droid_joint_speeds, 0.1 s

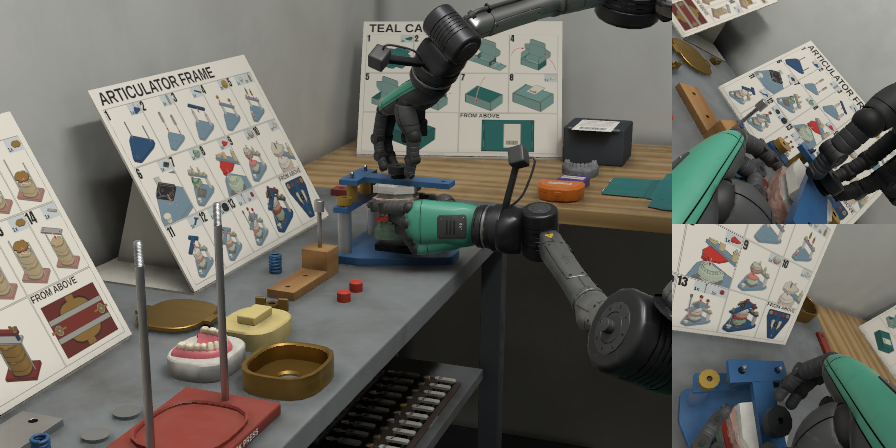R joints 120 26 -109 89 70 -87 102, 609 -113 137, 1 0 -100, 78 -62 1, 40, tips 15 19 124, 24 74 126, 6 74 125, -10 40 66, -21 39 59. L joints 39 4 -59 89 -57 -58 168, 607 -104 85, 77 -64 -1, -64 -77 0, 43, tips 14 -8 125, 14 -86 125, 6 -45 63, -10 -43 56, -22 -42 51. Torso joints 199. Base. Camera 94 1347 479, 37 -89 -27, -92 -38 -1

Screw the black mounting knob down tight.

[0.00, 0.00, 0.00, 0.00, 0.00, 0.00, 0.00, 0.48, 0.000, 0.000, 0.000, 0.000, 0.000, 0.000, 0.000, 0.000, 0.000, 0.000, 0.000, 0.000, 0.000, 0.000, 0.000, -0.01, -0.01, -0.01, -0.03, -0.02, 0.01, 0.03, 0.70, -0.020, 0.110, 0.000, -0.010, -0.080, 0.000, 0.000, 0.000, 0.000, 0.000, 0.000, 0.000, 0.000, 0.000, 0.000, 0.000, 0.000, 0.000, 0.00]
